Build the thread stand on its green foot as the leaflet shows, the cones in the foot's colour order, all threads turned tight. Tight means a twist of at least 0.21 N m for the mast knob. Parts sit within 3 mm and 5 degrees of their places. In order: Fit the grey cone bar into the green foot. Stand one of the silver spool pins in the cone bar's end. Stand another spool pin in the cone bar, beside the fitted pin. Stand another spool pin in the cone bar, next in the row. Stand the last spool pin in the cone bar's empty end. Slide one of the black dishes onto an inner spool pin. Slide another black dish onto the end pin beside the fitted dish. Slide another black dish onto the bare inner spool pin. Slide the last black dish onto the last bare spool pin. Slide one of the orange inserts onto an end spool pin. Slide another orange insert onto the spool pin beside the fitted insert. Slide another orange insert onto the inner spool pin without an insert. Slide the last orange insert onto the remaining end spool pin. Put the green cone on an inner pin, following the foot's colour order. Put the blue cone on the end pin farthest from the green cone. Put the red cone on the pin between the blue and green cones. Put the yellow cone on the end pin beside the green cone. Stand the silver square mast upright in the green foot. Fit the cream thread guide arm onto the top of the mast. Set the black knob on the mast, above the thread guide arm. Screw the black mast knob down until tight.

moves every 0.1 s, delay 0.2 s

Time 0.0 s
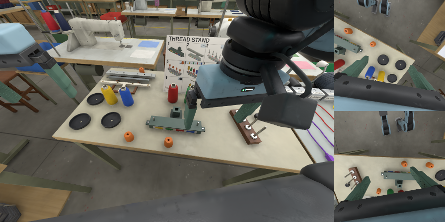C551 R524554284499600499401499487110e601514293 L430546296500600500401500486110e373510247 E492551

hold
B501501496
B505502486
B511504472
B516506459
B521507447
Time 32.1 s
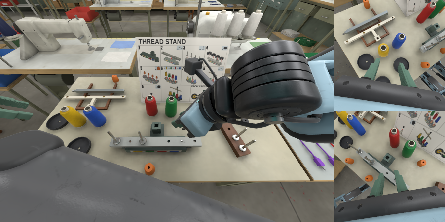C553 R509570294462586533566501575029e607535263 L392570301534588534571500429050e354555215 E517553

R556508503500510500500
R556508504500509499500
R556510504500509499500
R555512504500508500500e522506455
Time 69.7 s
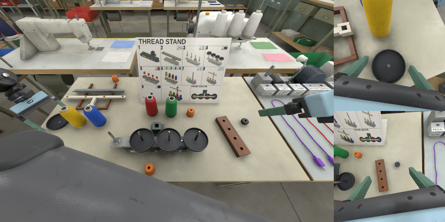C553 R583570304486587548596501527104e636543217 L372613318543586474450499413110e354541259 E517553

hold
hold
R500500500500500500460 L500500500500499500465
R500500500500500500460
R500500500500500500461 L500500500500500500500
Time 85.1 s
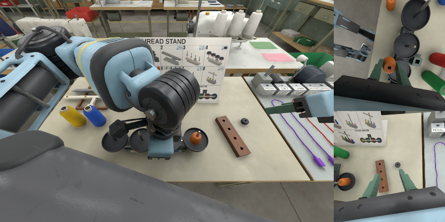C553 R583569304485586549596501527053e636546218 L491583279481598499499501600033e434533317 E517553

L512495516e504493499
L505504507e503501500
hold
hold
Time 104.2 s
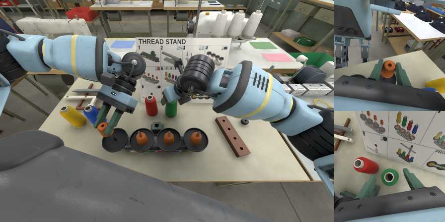C553 R502592332474586543586501551075e585556274 L449578287456548424413499550034e401529310 E517553

R500505500 L500523500
L500523500
R500500500 L500523500
L500522500
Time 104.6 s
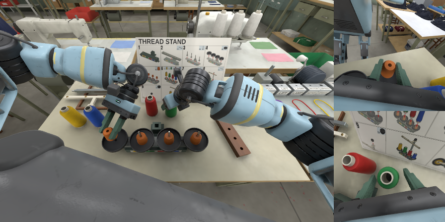C553 R502598332474586543586501551075e585560273 L449587287456548424413499550034e403533311 E517553

L500517500
L500510500
L500504500
hold
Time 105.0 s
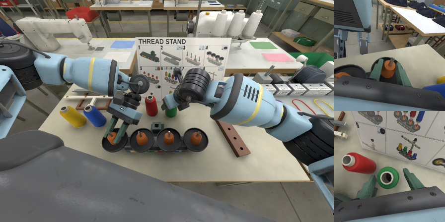C553 R502598332474586543586501551075e585560272 L449595287456548424413499550034e404538312 E517553

hold
R500500500500500500461 L500501500500501500518
Le503497501
L500500500500500500500
hold
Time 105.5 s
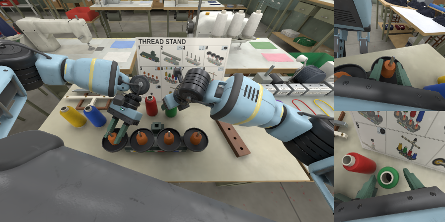C553 R502598332474586543586501551074e585560273 L449595287456549425413499550040e404538312 E517553

hold
hold
R500495499 L500495500501500499500
R499485499 L500486500502499499500
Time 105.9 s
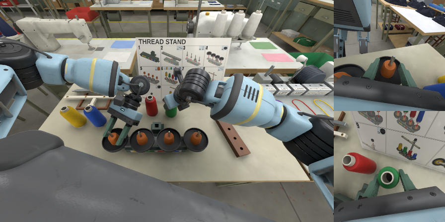C553 R502598332474586543586501551051e585560273 L449596287456549425413499550052e405538312 E517553

R496472495 L500477501505498497500
R490463486 L498470503510497494500
R484459478e493476507 L495468507514496493500e474474484
R479462471 L490469511516495492500e470475480
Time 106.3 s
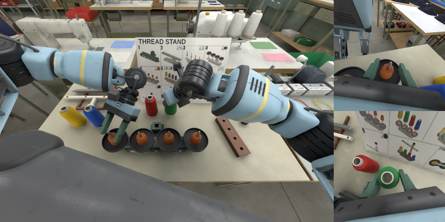C553 R501590330474586543586501551051e585557273 L449588288459555427412499548052e402534311 E517553

R477467467 L485474515515495493500
R475472464 L479481520515495493500
R473474462 L475489525516495493500
R472477461 L472497526516495494500
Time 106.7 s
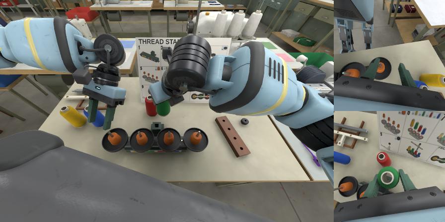C553 R492574317474586543586501551051e581548277 L444576294471574440409499541052e389525303 E517553

R472479460 L471502527516495494500
R472482460 L471506527516495494500e473507473
R476489467 L472509527517495495500
R484498478499500500500 L472511527517495495500
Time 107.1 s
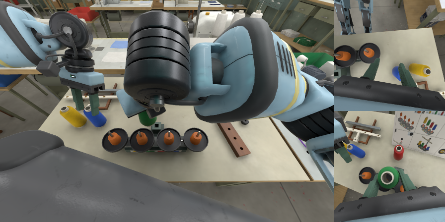C553 R480564299474586543586501551051e570541280 L432575305484589458406499534052e375527291 E517553

R493503490 L478513522515496496500
L487514514511497497500
R500501500 L494510507507498499500
L498504503
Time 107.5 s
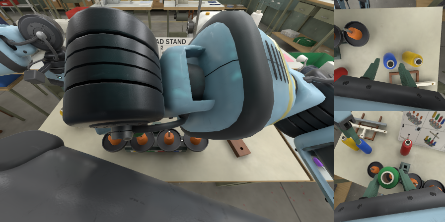C553 R474563291474587542586501551051e562538281 L421580315493597479404499527052e365531280 E517553

hold
hold
hold
R501502500 L500511500499500499522
R501506500 L501523500
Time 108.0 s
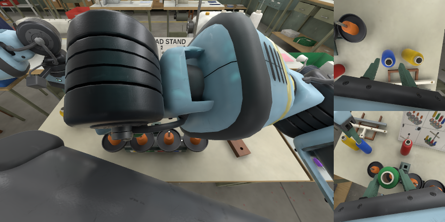C553 R474563291474587542586501551051e562539281 L420582316494598483403499526052e363533278 E517553

R500514500 L500534500
R500522500501500499500 L500539500
R500526500 L500530499
R500527500 L500515499
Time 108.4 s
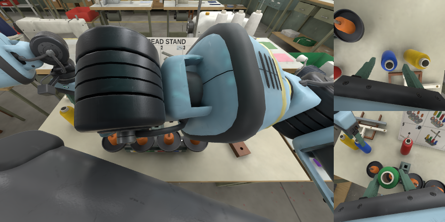C553 R474567291474587542586501551051e562540281 L421591316495598482403500526074e363535278 E517553

R500527500 L500505500
R500525500
R500518499
R500511499
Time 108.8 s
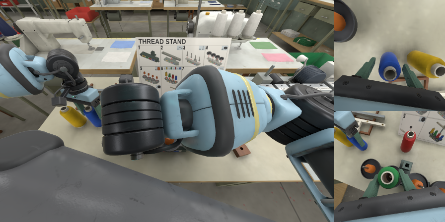C553 R474578291475587543586500551051e563547280 L421599316495598482403500526074e363537278 E517553

R500505500
hold
hold
R500501500500500500519 L500500500500500500461
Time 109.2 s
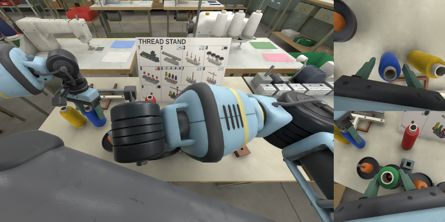C553 R474584291474587543586500551051e564550280 L421599316495598482403500526074e363537278 E517553

hold
hold
hold
hold
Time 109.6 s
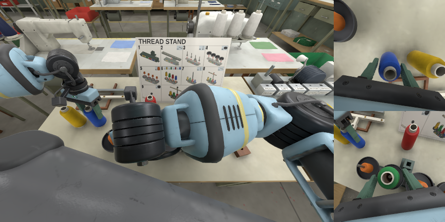C553 R474584291474587543586500551070e564550280 L421599316495598482403500526052e363537278 E517553

hold
R500494500 L501495500
R500483500 L503487501
R504470501500501500500 L513479502e507490508
R512459501499502500500 L528474503e516482520
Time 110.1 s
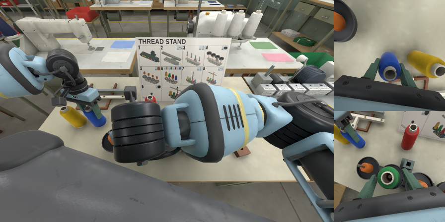C553 R474583291474587543586500551070e564550280 L421599316495598482403500526050e363537278 E517553

R523458503500502500500 L540474505e522481528
R535466504500503500500 L546477506e530483533
R544476505500503500500 L548481505e533482532
R549485506500503500500e546494488 L549483505
